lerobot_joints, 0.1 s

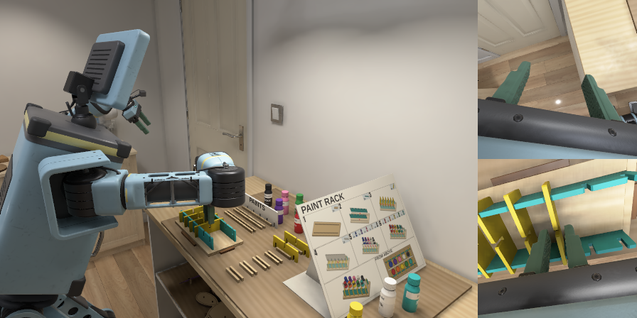R joints 114 30 -98 107 -93 82 -103, 457 -101 78, 0 0 -100, 1 -100 0, 20. L joints 115 86 -53 130 -90 94 13, 414 396 339, 57 0 -82, -41 -86 -29, 70. Torso joints 422. Base. Camera -34 -1067 651, 52 80 -30, 84 -55 -1
{"right_j1.pos": 114.4, "right_j2.pos": 29.9, "right_j3.pos": -97.9, "right_j4.pos": 107.4, "right_j5.pos": -93.0, "right_j6.pos": 82.3, "right_j7.pos": -102.6, "right_grip.pos": 18, "left_j1.pos": 115.2, "left_j2.pos": 86.2, "left_j3.pos": -52.6, "left_j4.pos": 129.9, "left_j5.pos": -90.1, "left_j6.pos": 93.6, "left_j7.pos": 12.8, "left_grip.pos": 64, "t1.pos": 422.2, "forward.pos": 0.0, "left.pos": 0.0, "turn_left.pos": 0.0}

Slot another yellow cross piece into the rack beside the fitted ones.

{"right_j1.pos": 116.1, "right_j2.pos": 31.3, "right_j3.pos": -96.5, "right_j4.pos": 107.3, "right_j5.pos": -90.9, "right_j6.pos": 84.0, "right_j7.pos": -103.4, "right_grip.pos": 18, "left_j1.pos": 115.2, "left_j2.pos": 86.1, "left_j3.pos": -52.6, "left_j4.pos": 130.0, "left_j5.pos": -90.1, "left_j6.pos": 93.7, "left_j7.pos": 12.8, "left_grip.pos": 64, "t1.pos": 422.2, "forward.pos": -0.1, "left.pos": -0.1, "turn_left.pos": 0.0}
